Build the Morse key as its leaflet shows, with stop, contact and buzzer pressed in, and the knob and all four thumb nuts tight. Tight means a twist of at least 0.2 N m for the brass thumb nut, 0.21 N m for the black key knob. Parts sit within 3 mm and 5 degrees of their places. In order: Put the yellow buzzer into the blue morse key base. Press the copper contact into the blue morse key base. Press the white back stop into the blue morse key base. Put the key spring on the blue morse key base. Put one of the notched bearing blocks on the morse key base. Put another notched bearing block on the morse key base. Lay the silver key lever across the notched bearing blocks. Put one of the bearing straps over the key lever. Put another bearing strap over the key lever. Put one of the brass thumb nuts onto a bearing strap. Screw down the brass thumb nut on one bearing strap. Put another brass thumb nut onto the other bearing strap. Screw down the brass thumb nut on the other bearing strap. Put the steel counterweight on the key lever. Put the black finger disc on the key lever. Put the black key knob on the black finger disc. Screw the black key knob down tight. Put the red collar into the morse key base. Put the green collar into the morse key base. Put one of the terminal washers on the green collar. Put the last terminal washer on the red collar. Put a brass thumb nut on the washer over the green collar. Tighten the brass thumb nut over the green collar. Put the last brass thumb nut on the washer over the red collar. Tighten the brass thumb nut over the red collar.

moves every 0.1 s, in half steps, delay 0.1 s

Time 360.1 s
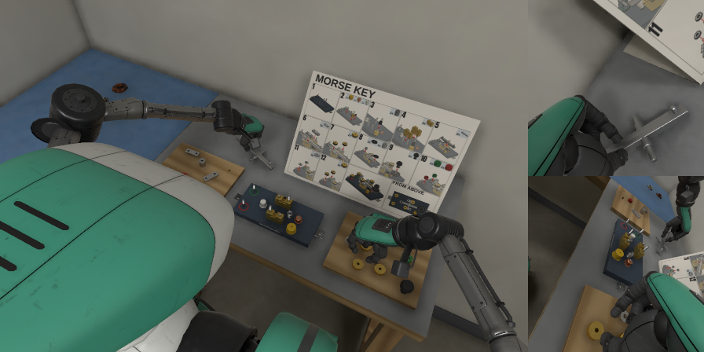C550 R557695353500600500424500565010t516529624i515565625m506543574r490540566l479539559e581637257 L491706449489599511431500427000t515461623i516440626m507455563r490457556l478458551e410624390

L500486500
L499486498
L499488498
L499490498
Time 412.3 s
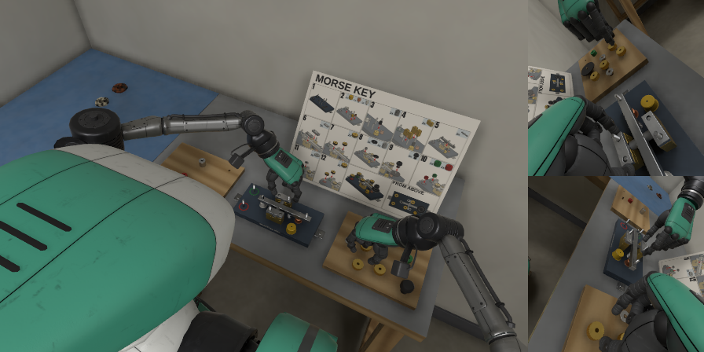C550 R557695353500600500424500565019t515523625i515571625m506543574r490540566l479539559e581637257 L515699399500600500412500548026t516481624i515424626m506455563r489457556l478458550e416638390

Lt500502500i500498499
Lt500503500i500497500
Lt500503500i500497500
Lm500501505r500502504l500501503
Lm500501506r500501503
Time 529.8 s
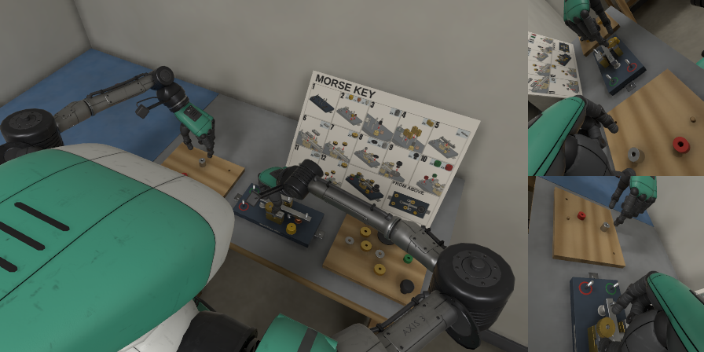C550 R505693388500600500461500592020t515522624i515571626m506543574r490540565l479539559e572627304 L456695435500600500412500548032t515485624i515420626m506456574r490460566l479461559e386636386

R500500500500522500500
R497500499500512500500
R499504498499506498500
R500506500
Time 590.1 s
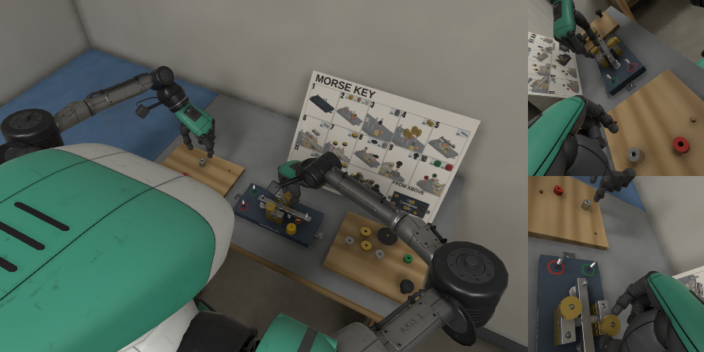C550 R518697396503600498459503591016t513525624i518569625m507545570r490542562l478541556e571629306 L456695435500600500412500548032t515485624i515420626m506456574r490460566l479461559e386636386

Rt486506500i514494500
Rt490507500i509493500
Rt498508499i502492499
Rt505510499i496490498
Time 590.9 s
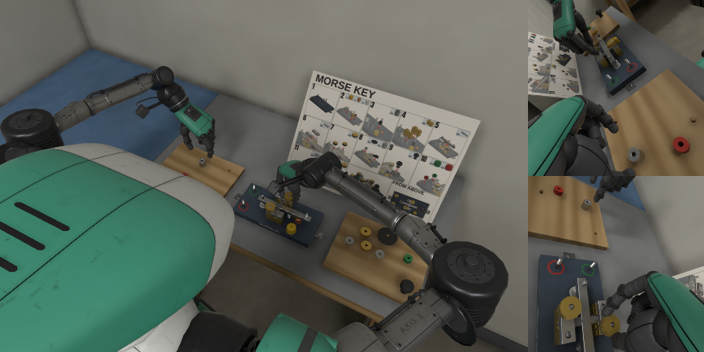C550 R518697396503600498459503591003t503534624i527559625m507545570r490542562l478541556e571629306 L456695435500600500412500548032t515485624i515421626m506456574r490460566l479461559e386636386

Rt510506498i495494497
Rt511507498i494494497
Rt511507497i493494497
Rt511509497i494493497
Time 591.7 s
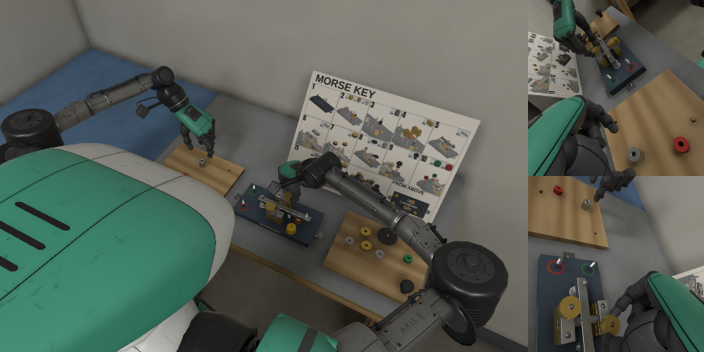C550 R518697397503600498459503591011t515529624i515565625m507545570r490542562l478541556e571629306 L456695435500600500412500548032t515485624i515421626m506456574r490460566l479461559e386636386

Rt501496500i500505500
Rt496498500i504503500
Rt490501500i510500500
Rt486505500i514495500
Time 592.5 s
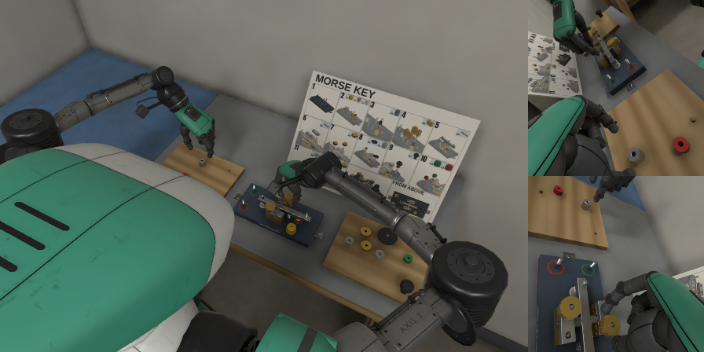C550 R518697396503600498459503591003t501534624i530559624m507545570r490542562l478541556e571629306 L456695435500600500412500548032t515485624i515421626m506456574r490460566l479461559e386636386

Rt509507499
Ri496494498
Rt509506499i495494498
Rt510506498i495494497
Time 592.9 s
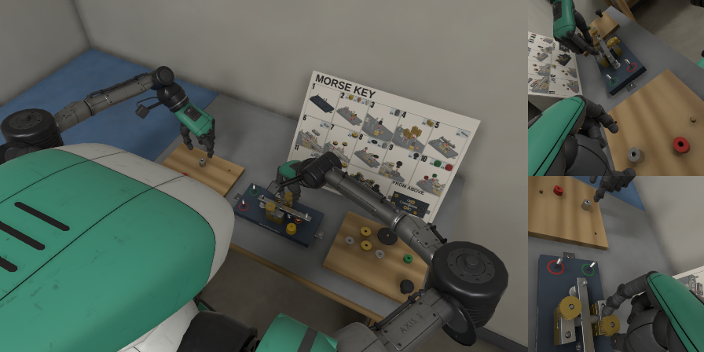C550 R518697397503600498459503591004t503533624i527560625m507545570r490542562l478541556e571629306 L456695435500600500412500548032t515485624i515421626m506456574r490460566l479461559e386636386

Rt510507498i494494497
Rt511507498i494494497
Rt511508497i494493497
Rt510509497i495492497
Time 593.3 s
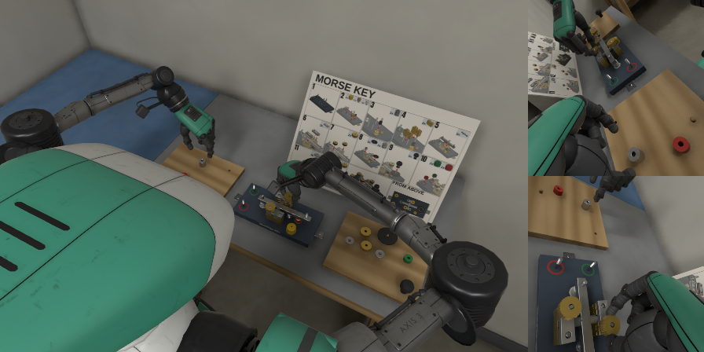C550 R518697397503600498459503591009t510530624i520564625m507545570r490542562l478541556e571629306 L456695435500600500412500548032t515485624i515421626m506456574r490460566l479461559e386636386

Rt508510497i496491497
Rt504500500i497501500
Rt502498500i499503500
Rt501496500i499505500
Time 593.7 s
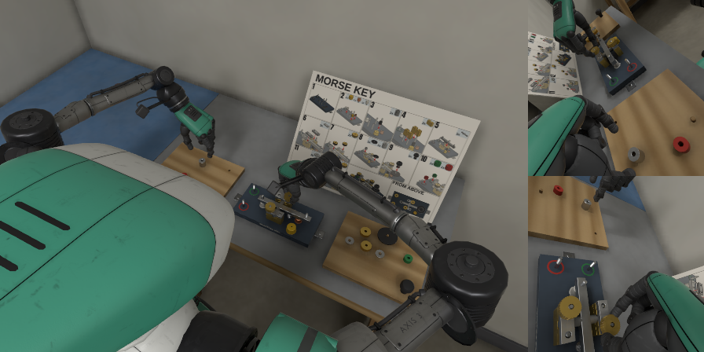C550 R518697396503600498459503591012t515528624i515566625m507545570r490542562l478541556e571629306 L456695435500600500412500548032t515485624i515421626m506456574r490460566l479461559e386636386

Rt498497500i502503500
Rt492499500i507501500
Rt487504500i513497500
Rt486507500i513494500
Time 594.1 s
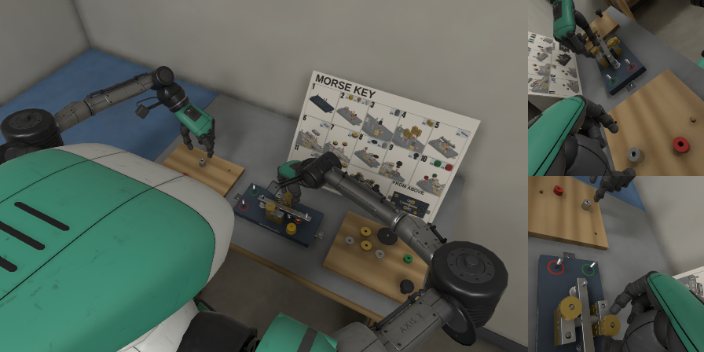C550 R518697396503600498459503591015t508526624i523568625m507545570r490542562l478541556e571629306 L456695435500600500412500548032t515485624i515421626m506456574r490460566l479461559e386636386

Rt492508500i508493500
Rt500509499i501492499
Rt506510499i496490498
Rt508510498i494490497
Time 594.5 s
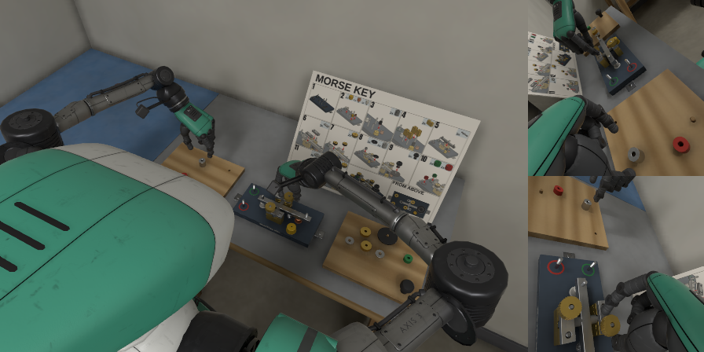C550 R518697396503600498459503591002t501535624i529559625m507545570r490542562l478541556e571629306 L456695435500600500412500548032t515485624i515420626m506456574r490460566l479461559e386636386

Rt509506499i496493498
Ri495494498
Rt510506499
Rt510506498i494494497
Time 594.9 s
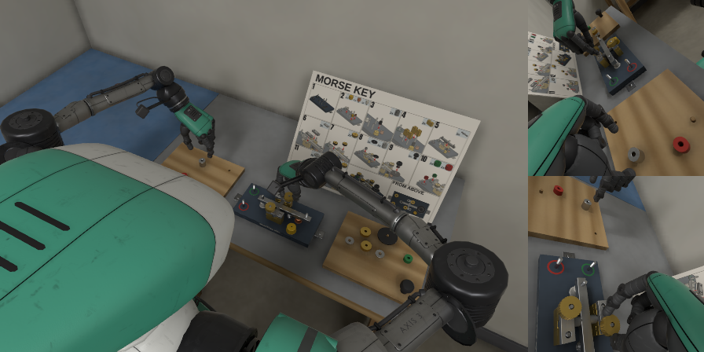C550 R518697397503600498459503591004t504533624i526560625m507545570r490542562l478541556e571629306 L456695435500600500412500548032t515485624i515421626m506456574r490460566l479461559e386636386

Rt511507498i494494497
Rt511508498i494493497
Rt510509497i494492497
Rt509510497
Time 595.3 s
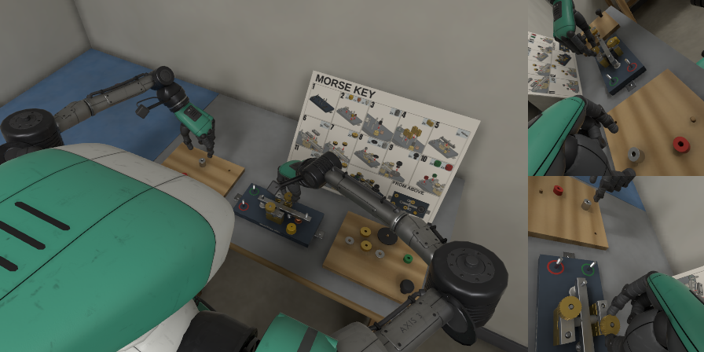C550 R518697397503600498459503591009t511530624i519564625m507545570r490542562l478541556e571629306 L456695435500600500412500548032t515485624i515420626m506456574r490460566l479461559e386636386

Ri497491498
Rt503499500i498502500
Rt502496500i499505500
Rt500496500i501505500
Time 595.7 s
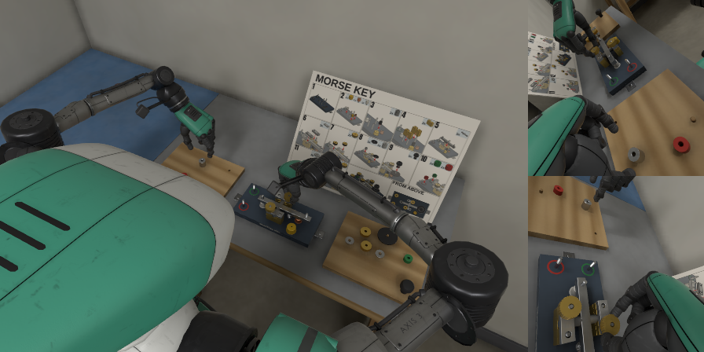C550 R518697396503600498459503591013t516527624i515567625m507545570r490542562l478541556e571629306 L456695435500600500412500548032t515485624i515421626m506456574r490460566l479461559e386636386

Rt495498500i506502500
Rt488502500i511498500
Rt485506500i513494500
Rt489508499i510493499
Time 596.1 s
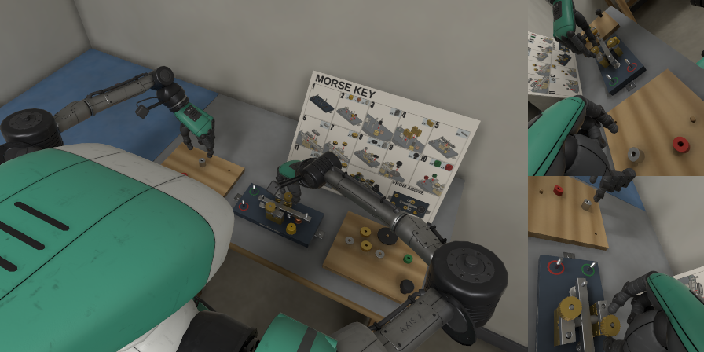C550 R518697396503600498459503591013t504528625i526566625m507545570r490542562l478541556e571629306 L456695435500600500412500548032t515485624i515421626m506456574r490460566l479461559e386636386

Rt497508499i504493499
Rt504509499i497491498
Rt508510499i494490498
Rt509507500
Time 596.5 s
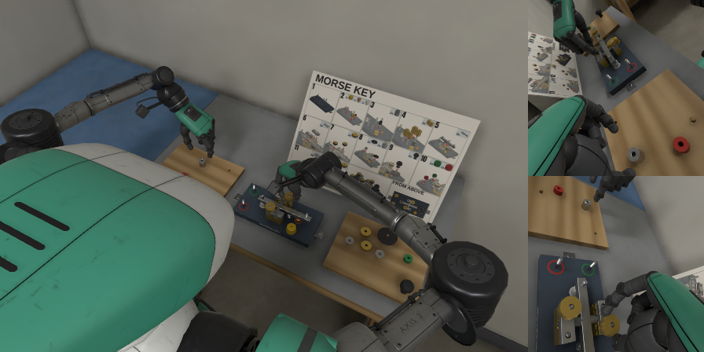C550 R518697396503600498459503591002t501535624i529559624m507545570r490542562l478541556e571629306 L456695435500600500412500548032t515485624i515421626m506456574r490460566l479461559e386636386

Ri496494498
Rt509506499i495494498
Rt510506498i495494497
Rt511507497i494494497
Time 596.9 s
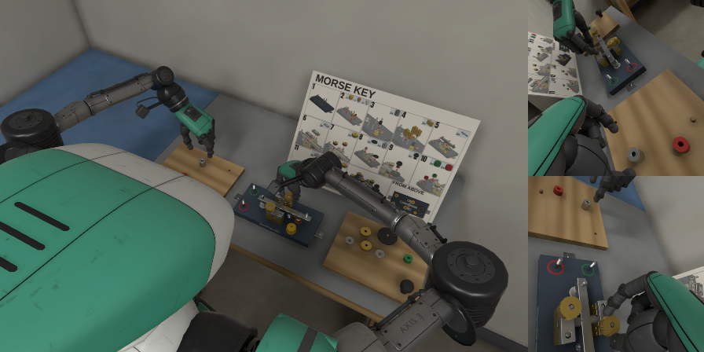C550 R518697396503600498459503591005t504532624i526561625m507545570r490542562l478541556e571629306 L456695435500600500412500548032t515485624i515421626m506456574r490460566l479461559e386636386

Rt511508497i494494497
Rt511509497i494493497
Rt510510497i495492497
hold
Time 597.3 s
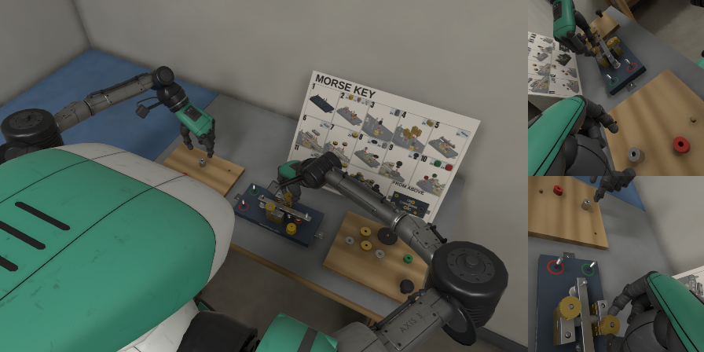C550 R518697397503600498459503591010t513529624i518564625m507545570r490542562l478541556e571629306 L456695435500600500412500548032t515485624i515421626m506456574r490460566l479461559e386636386

Rt503500500i497501500
Rt502497500i499504500
Rt501496500i499505500
Rt498497500i503503500
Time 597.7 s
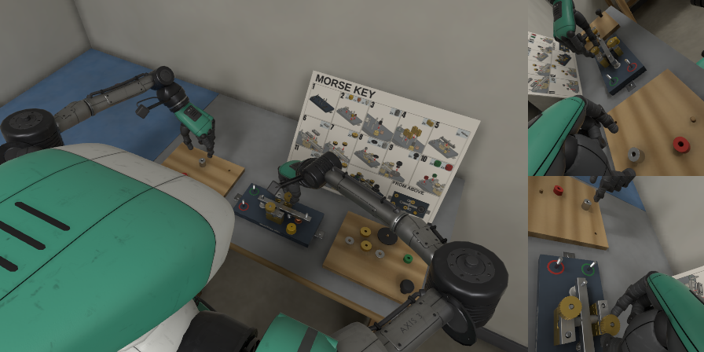C550 R518697396503600498459503591015t516526624i515568625m507545570r490542562l478541556e571629306 L456695435500600500412500548032t515485624i515421626m506456574r490460566l479461559e386636386

Rt491500500i509500500
Rt486504500i513496500
Rt486507500i512493500
Rt493508500i506493500
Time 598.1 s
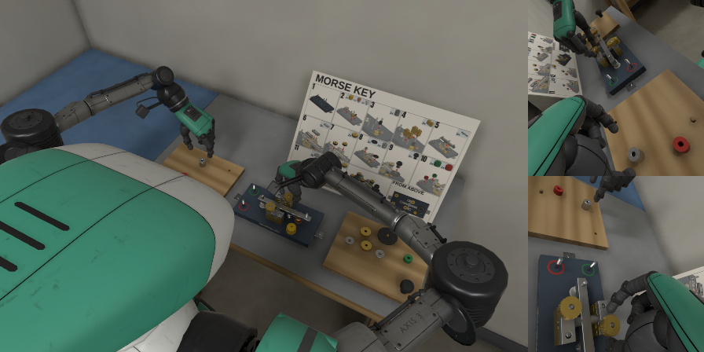C550 R518697396503600498459503591011t502528624i529565625m507545570r490542562l478541556e571629306 L456695435500600500412500548032t515485624i515421626m506456574r490460566l479461559e386636386

Rt501509499i499491499
Rt507511499i495490498
Rt508510499i495490498
Rt509506499i496493498
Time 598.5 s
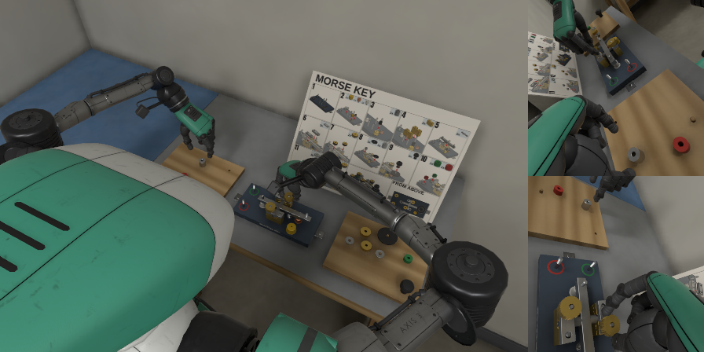C550 R518697396503600498459503591002t501535624i528559625m507545570r490542562l478541556e571629306 L456695435500600500412500548032t515485624i515420626m506456574r490460566l479461559e386636386

Rt510506499i496494498
Ri495494497
Rt510506498i494494497
Rt511507498i493494497
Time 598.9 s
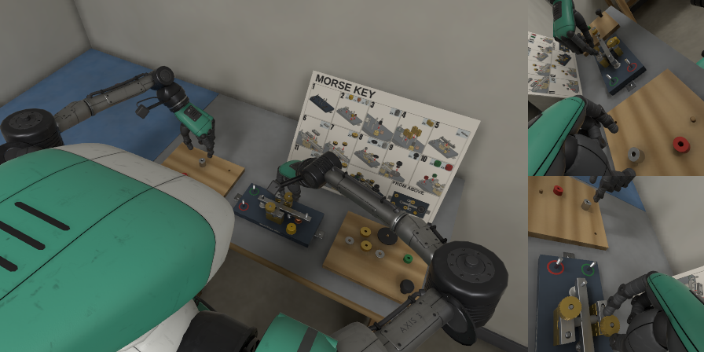C550 R518697397503600498459503591006t504532624i525561625m507545570r490542562l478541556e571629306 L456695435500600500412500548032t515485624i515421626m506456574r490460566l479461559e386636386

Rt512508497i494493497
Rt512509497i495492497
Ri496491497
Rt507511497
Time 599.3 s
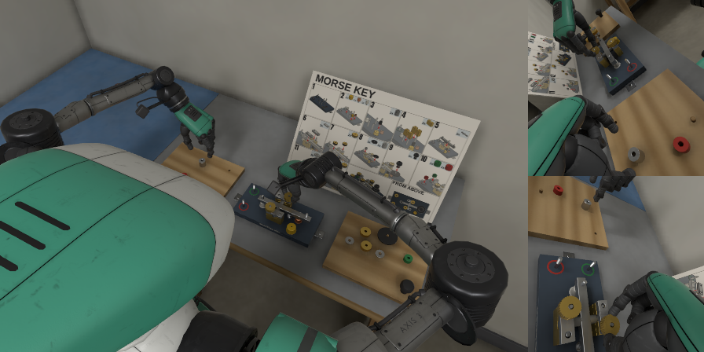C550 R518697397503600498459503591010t514529624i517564625m507545570r490542562l478541556e571629306 L456695435500600500412500548032t515485624i515421626m506456574r490460566l479461559e386636386

Rt503498500i498502500
Rt501496500i499505500
Rt499496500i501504500
Rt493499500i506502500
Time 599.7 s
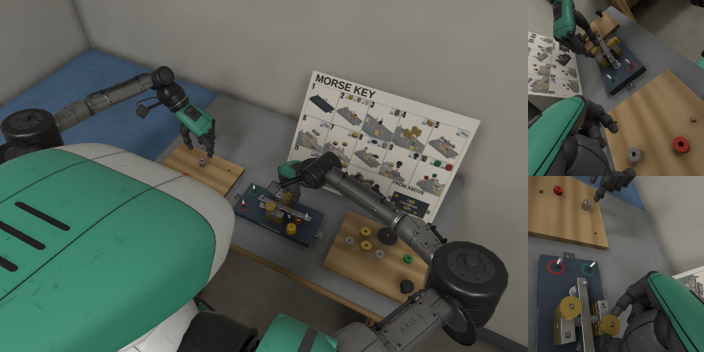C550 R518697396503600498459503591015t516526624i515568625m507545570r490542562l478541556e571629306 L456695435500600500412500548032t515485624i515421626m506456574r490460566l479461559e386636386

Rt488503500i512498500
Rt486506500i514494500
Rt490507500i509493500
Rt498508499i502492499
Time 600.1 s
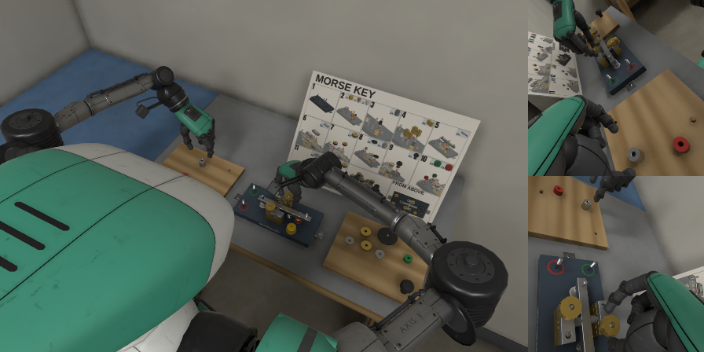C550 R518697396503600498459503591009t500530624i530564625m507545570r490542562l478541556e571629306 L456695435500600500412500548032t515485624i515421626m506456574r490460566l479461559e386636386

Rt505510499i496491498
Rt508510498i494490497
Rt509507499i496493498
Ri496494498
Rt509506499i495494498
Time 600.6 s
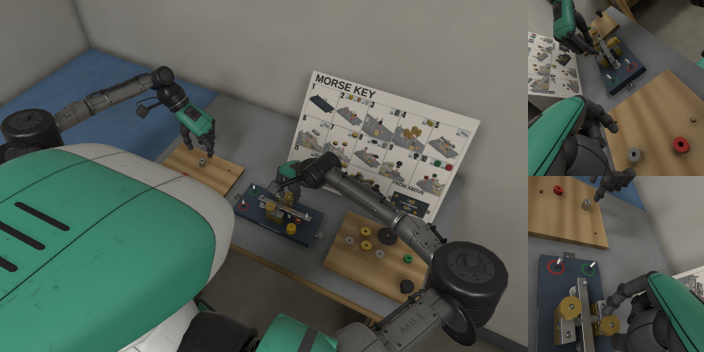C550 R518697396503600498459503591003t503534624i528560625m507545570r490542562l478541556e571629306 L456695435500600500412500548032t515485624i515421626m506456574r490460566l479461559e386636386

Rt510506499i494494498
Rt511507498i494494497
Rt511508497i494493497
Rt511509497i494493497
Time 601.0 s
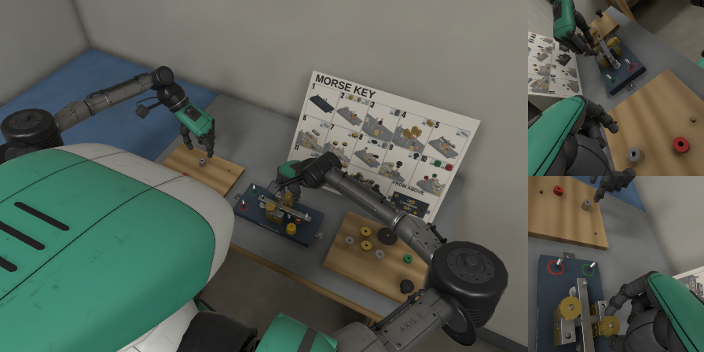C550 R518697397503600498459503591008t506531624i523563625m507545570r490542562l478541556e571629306 L456695435500600500412500548032t515485624i515421626m506456574r490460566l479461559e386636386

Rt511510497
Ri497491497
Rt505500500i498501500
Rt503497500i498504500
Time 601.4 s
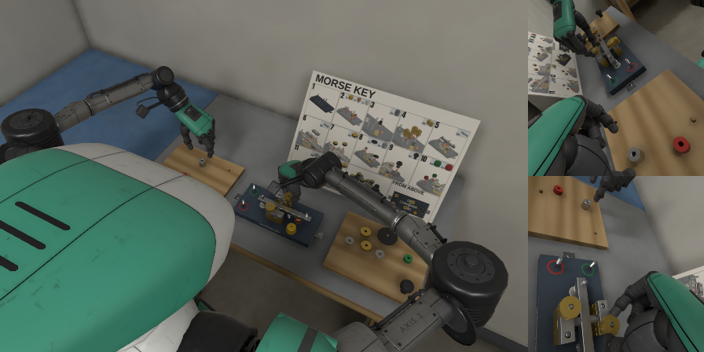C550 R518697397503600498459503591011t513529624i516565625m507545570r490542562l478541556e571629306 L456695435500600500412500548032t515485624i515420626m506456574r490460566l479461559e386636386

Rt502496500i500504500
Rt497498500i504503500
R500500500t490501500i510499500
Rt486505500i514495500
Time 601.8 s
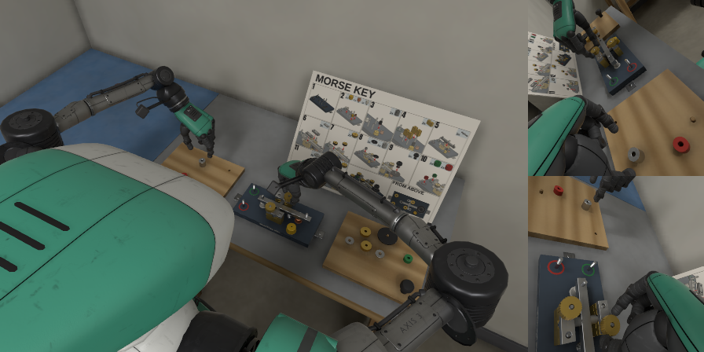C550 R518697396503600498459503591016t513525624i518569625m507545570r490542562l478541556e571629306 L456695435500600500412500548032t515485624i515421626m506456574r490460566l479461559e386636386

Rt487507500i512493500
Rt495508499i505493499
Rt503509499i498491499
Rt508510499i494490498
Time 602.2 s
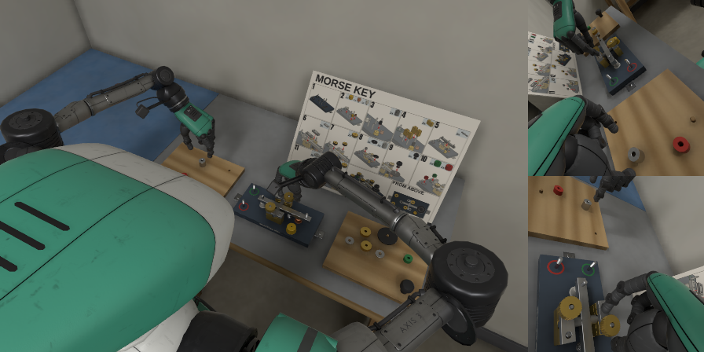C550 R518697396503600498459503591004t500533624i531561625m507545570r490542562l478541556e571629306 L456695435500600500412500548032t515485624i515421626m506456574r490460566l479461559e386636386

Rt509507499
Ri496494498
Rt509506499i496494498
Rt510506499i495494497
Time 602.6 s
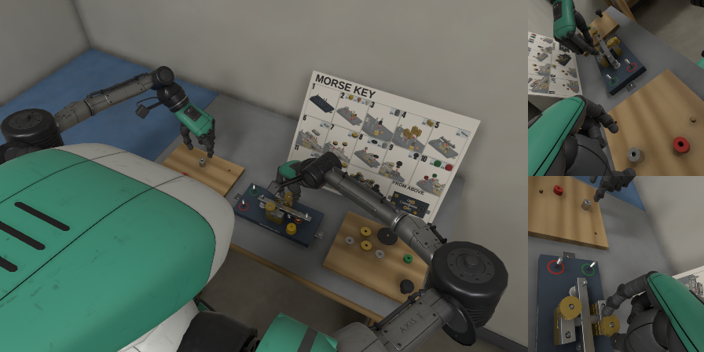C550 R518697397503600498459503591003t503534624i527559625m507545570r490542562l478541556e571629306 L456695435500600500412500548032t515485624i515421626m506456574r490460566l479461559e386636386

Rt511506498i494495497
Rt512506498i493494497
Rt512507498i493494498
Rt512508498
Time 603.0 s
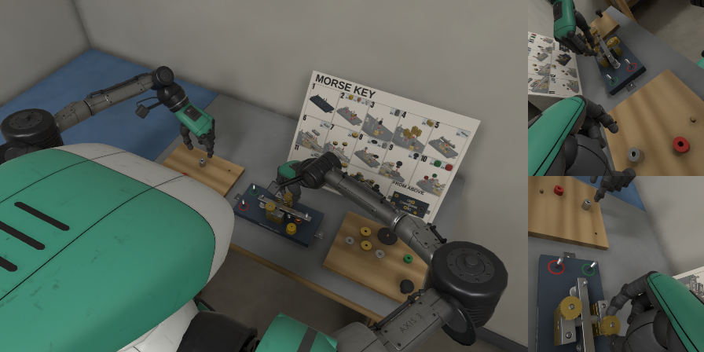C550 R518697397503600498458503591008t507530624i520563625m507545570r490542562l478541556e571629306 L456695435500600500412500548032t515485624i515421626m506456574r490460566l479461559e386636386

Rt511510497i496492497
Rt508510497
Rt506505498i499496498
Rt505498500i499502500
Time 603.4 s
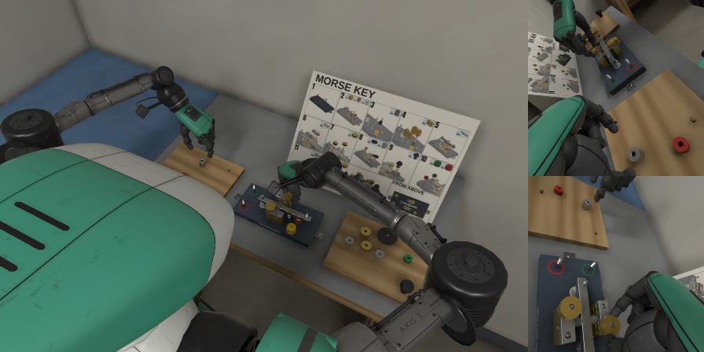C550 R518697397503600498458503591010t512529624i515565625m507545570r490542562l478541556e571629306 L456695435500600500412500548032t515485624i515421626m506456574r490460566l479461559e386636386

Rt505496500i500505500
hold
hold
hold
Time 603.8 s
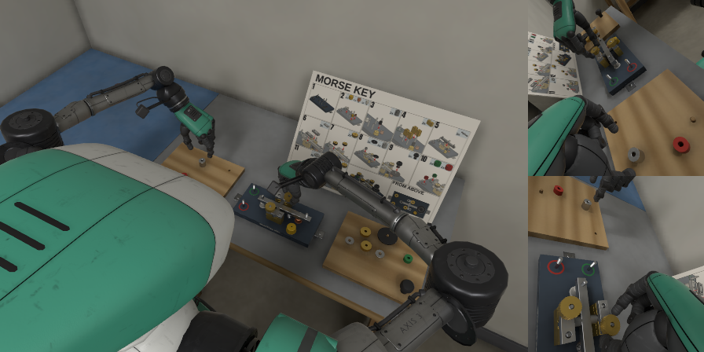C550 R518697396503600498459503591017t516525624i515569625m507545570r490542562l478541556e571629306 L456695435500600500412500548032t515485624i515421626m506456574r490460566l479461559e386636386

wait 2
Rt499499500m500500502r500500502l500500501
Rt499499501i500500501m499500502l500500502
Rm499500502r500500502
R499500498500502500500m500500502
R499500498501506502500r500499501l500499501
R501500497501512502500m500499501
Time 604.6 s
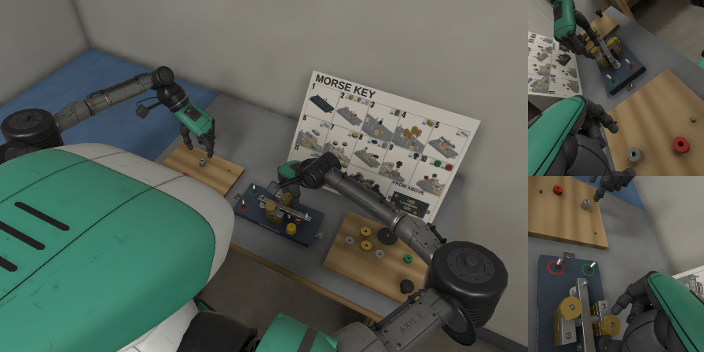C550 R518697396502600498460502592018t516524625i515570626m506544573r490541565l478541558e571629305 L456695435500600500412500548032t515485624i515421626m506456574r490460566l479461559e386636386

R501502497502516504500m500499501r500499501l501498502
R499502498502514504500
R499500498501512502500
R500500500501508502500
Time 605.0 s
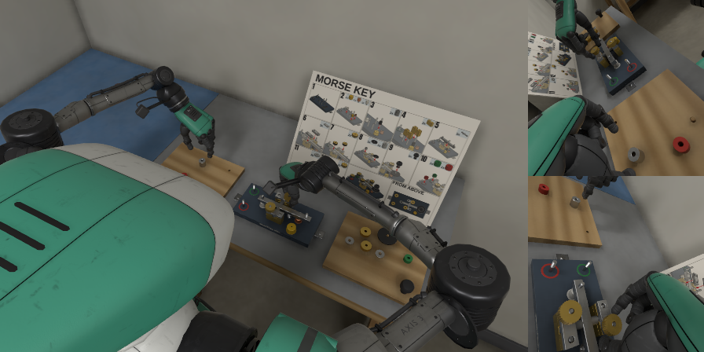C550 R518697396500600499470501596017t516524625i516570626m506543574r490540566l479539560e572630305 L456695435500600500412500548032t515485624i515421626m506456574r490460566l479461559e386636386

hold
hold
Rt499501500i499498500
Rt500505500i500494500
Rt500505500i500493500
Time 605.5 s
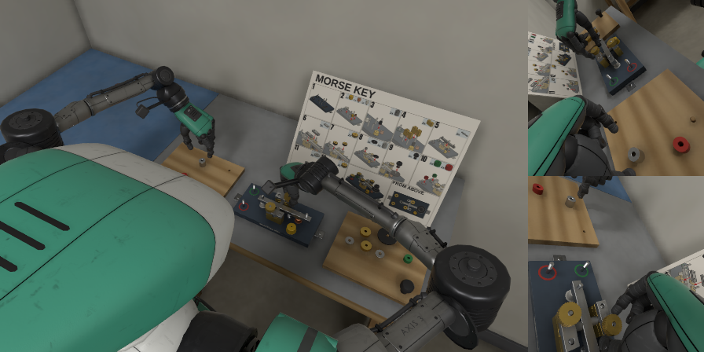C550 R518697396500600500472500596015t515526625i515568626m506543574r490540566l479539560e572630304 L456695435500600500412500548032t515485624i515421626m506456574r490460566l479461559e386636386

Rt500505500i501493500
Rt500505500i500498499
Rt501510497i502486496l500500499
Rt502525491i504472489m500500497r500500497l500500498
Rt504537482i508461480l501500497
Rt504537482i508460479m500500497r500500497
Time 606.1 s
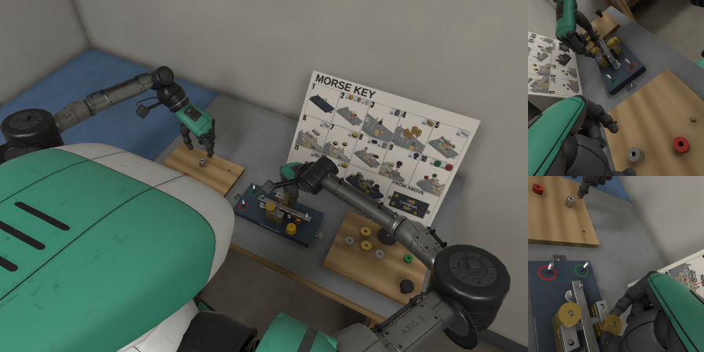C550 R518697396500600500472500596008t516530624i515564626m507544572r490540563l479539558e572630305 L456695435500600500412500548032t515485624i515421626m506456574r490460566l479461559e386636386

Rt504538482m500500497r500500497l501501497
Rt504536482m500500497
Rt503535484i507462481m500500497r500500497l500500498
Rt503532486i507464483m500500497r500501497l500500498
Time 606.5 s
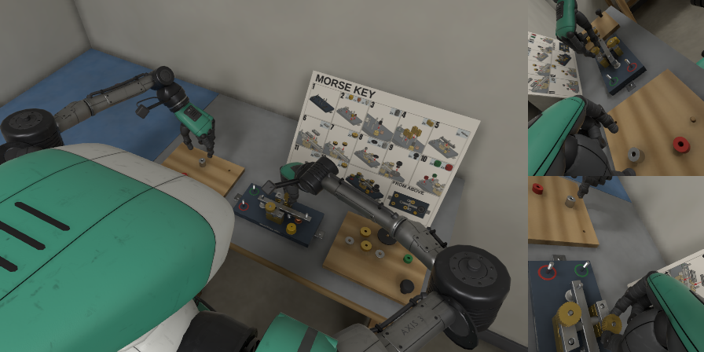C550 R518697396500600500472500596008t516531624i515564626m507544568r490540560l479540555e572630304 L456695435500600500412500548032t515485624i515420626m506456574r490460566l479461559e386636386

Rt502530487i506467485m500500497l500500498
R499498498500502500500t502528488i505468486m500500497r500501497l500501498
R499498498500506500500t502527489i506470487m500500497
R499498498500508500500t502526490m500501498r500501498l500501499e499492503
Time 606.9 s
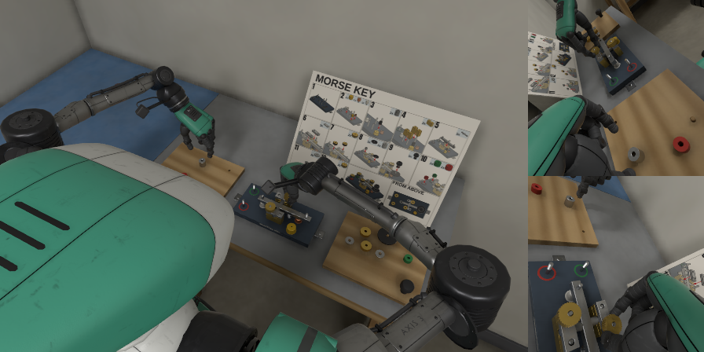C550 R518697396499600500474500596008t516531624i516564626m507544564r490541557l479540552e572630304 L456695435500600500412500548032t515485624i515420626m506456574r490460566l479461559e386636386

R499498498499510498500m500501498l500501499
R501498497499510498500
R501498497500510500500t504527489r500501499l500501499
R502498499500510500500
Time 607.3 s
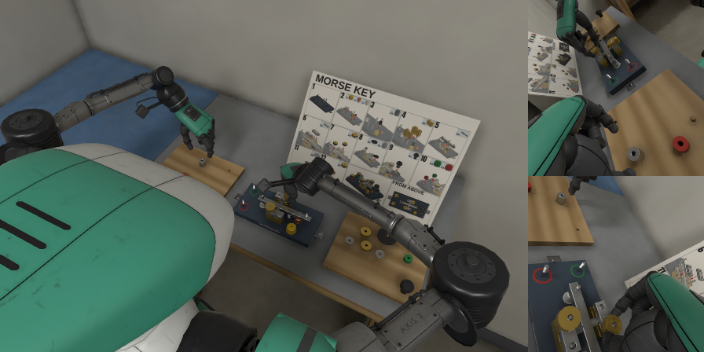C550 R517697396500600500481500598009t514531624i515564626m507545563r490542556l478541551e571629305 L456695435500600500412500548032t515485624i515420626m506456574r490460566l479461559e386636386

R502498499500508500500t505529488i506468486
R502498499500508500500
R501498497500510500500
R501498497500510500500
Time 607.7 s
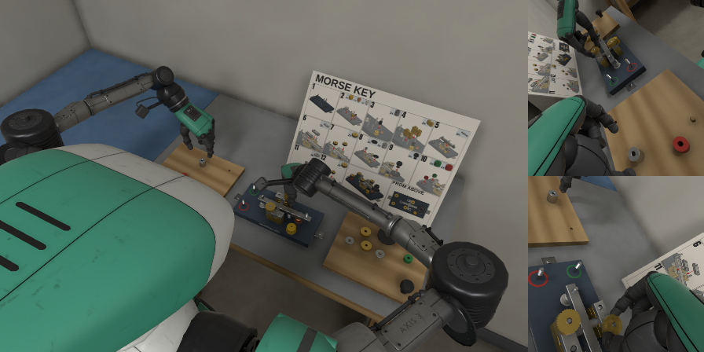C550 R517697396499600500487500599009t514531624i516564626m507545563r490543556l478542551e571630305 L456695435500600500412500548032t515485624i515421626m506456574r490460566l479461559e386636386

R502498499499510498500
hold
hold
R502498499500506500500
